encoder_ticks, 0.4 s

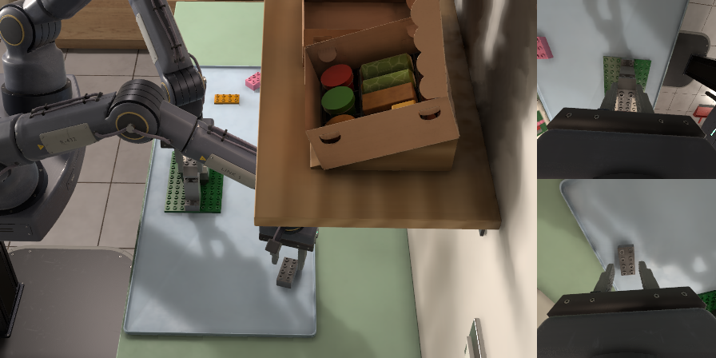R joints -4 69 -29 48 9 64 94, 652 -268 58, 0 1 -100, -97 25 0, 43. L joints -24 55 16 90 -36 55 -28, 437 -62 122, -1 0 -100, -100 -1 1, 30. Torso joints 531. Base. Camera 646 -1364 1449, -2 69 -72, 100 2 -1
1999,2836,1712,2593,2147,2771,3123,43,1772,2668,2228,3072,1634,2677,1725,30,531,0,0,2048

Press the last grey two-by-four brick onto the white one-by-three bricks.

1996,2835,1712,2597,2147,2767,3125,43,1774,2667,2227,3074,1634,2675,1724,0,531,0,0,2048
